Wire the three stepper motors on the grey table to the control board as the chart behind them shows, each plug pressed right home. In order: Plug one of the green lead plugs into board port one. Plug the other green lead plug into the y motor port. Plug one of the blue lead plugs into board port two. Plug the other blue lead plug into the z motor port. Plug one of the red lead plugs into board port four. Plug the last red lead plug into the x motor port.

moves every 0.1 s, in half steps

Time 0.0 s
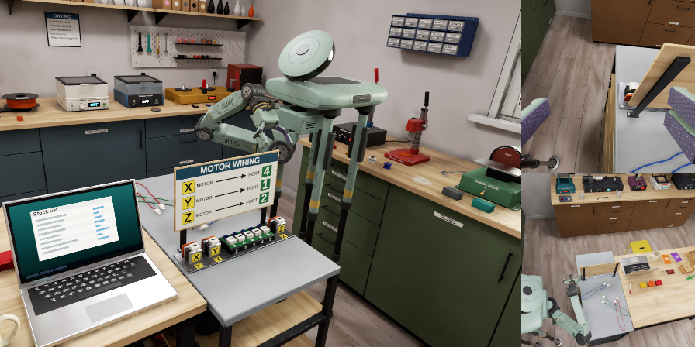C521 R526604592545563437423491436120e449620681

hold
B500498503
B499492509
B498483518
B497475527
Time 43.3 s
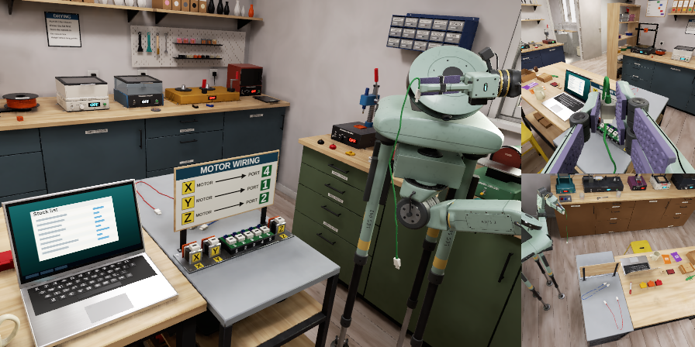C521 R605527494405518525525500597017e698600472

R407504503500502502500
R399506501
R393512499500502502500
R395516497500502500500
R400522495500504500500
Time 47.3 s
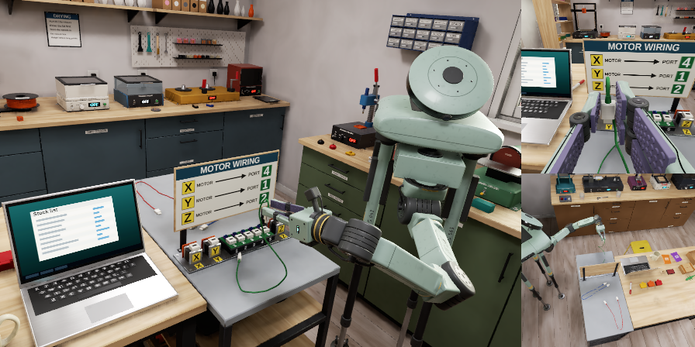C521 R518604460434517573574500567017e629639447

hold
hold
hold
hold
hold
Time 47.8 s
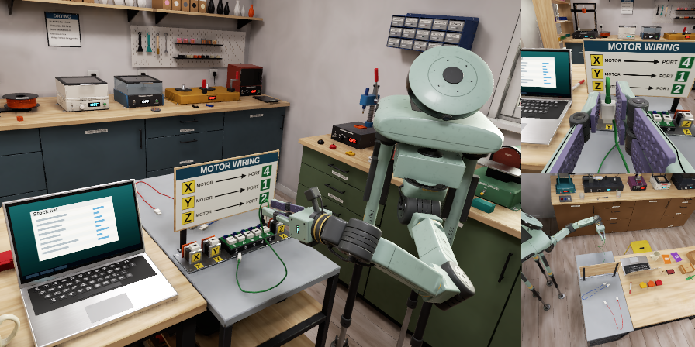C521 R518604460434517573574500567017e629639447

R474526496500502500500
R449554492500506500500
R427574489502508500500
R423580489500506500500
R423582499500506500500
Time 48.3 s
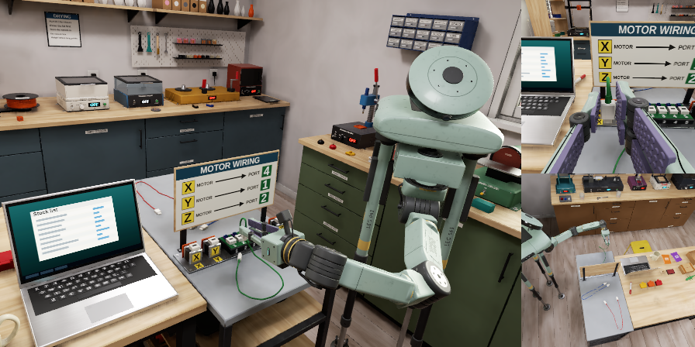C521 R503620458438517577578500563017e617642450

R427580514500506500500
R447568547
R466556582
R483540601
R490536610
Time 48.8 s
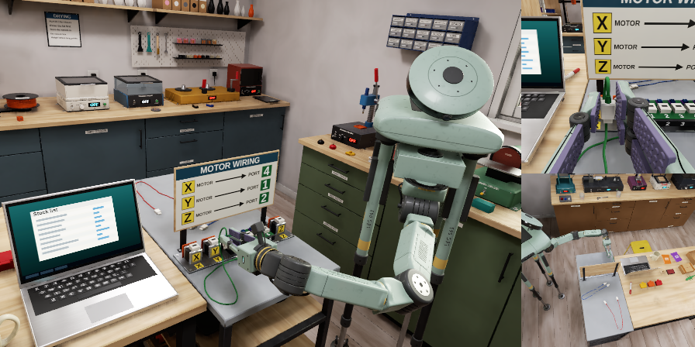C521 R492635476439517578579500561017e610652454

R494534610
R495532606500502500500
R498530599
R502528585
R506524568e514518502
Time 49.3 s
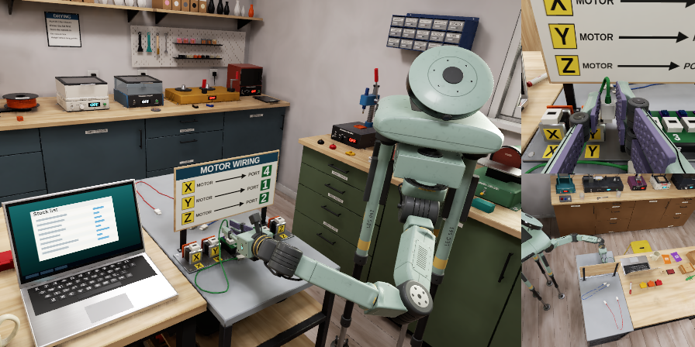C521 R491643501440517578579500561017e613662456

R508520554
R509520548
R508518544
R505514533
R504510525
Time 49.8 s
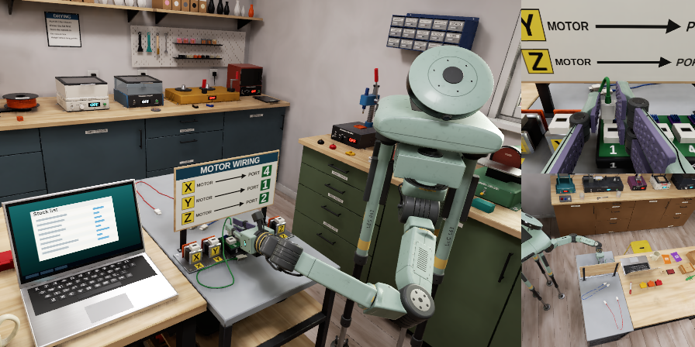C521 R493647512440517578579500561017e616665457

R502506512
hold
hold
R502508500496500497500
R504516501495498493500
R504516501
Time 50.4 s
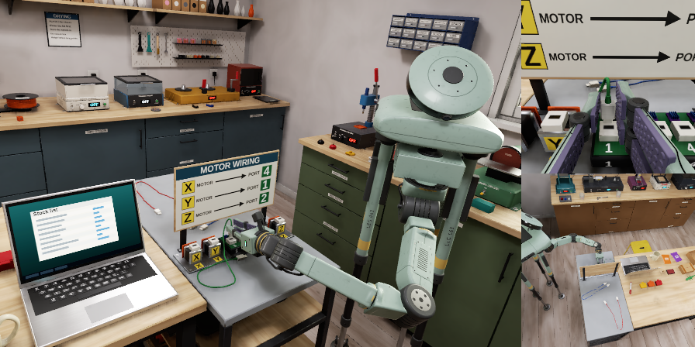C521 R494649513440520578579499561017e616665456

R502512500
R498508500
R498506502
R498506502
R500508502
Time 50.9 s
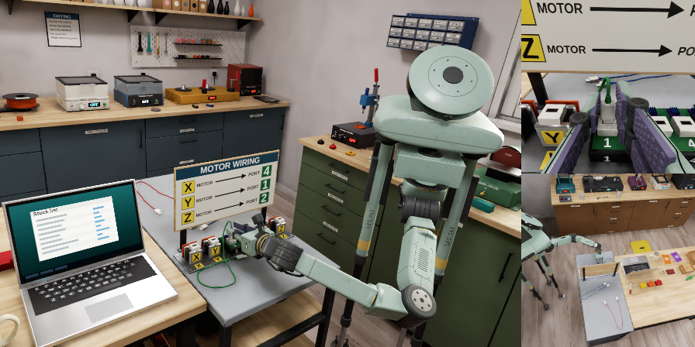C521 R494651513440521577579499562017e617665456

R500512500
R500516500
R500520500
R500522502
R500522502
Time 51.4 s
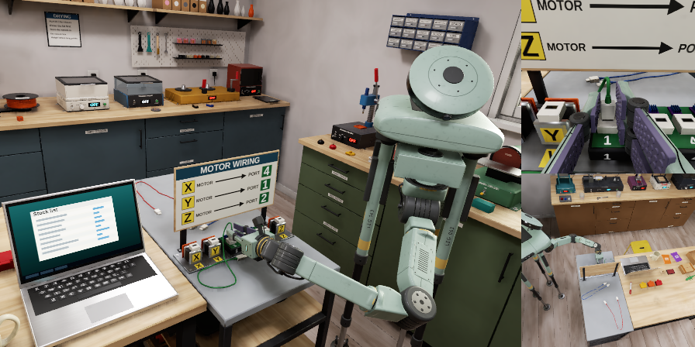C521 R494653513439519577578499562017e617668457

R500518502
R500516502
hold
R498512502
R498506502
R498502502
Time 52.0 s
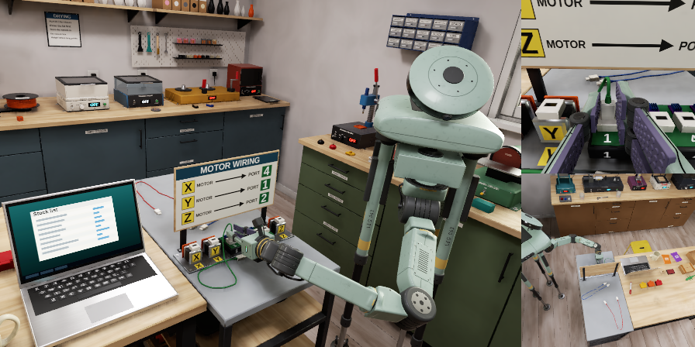C521 R494653513440519577579499562017e617668457

R500500502
hold
hold
R500500500500500500510
R502500498500500500506
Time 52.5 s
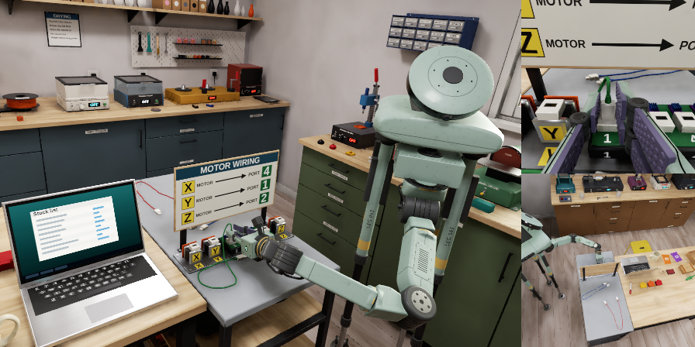C521 R494653513440520577579499562017e617667457

R515492482
R528482464498498500523
R528476460494486497500
R523478469491474493500
R513482480490468488500
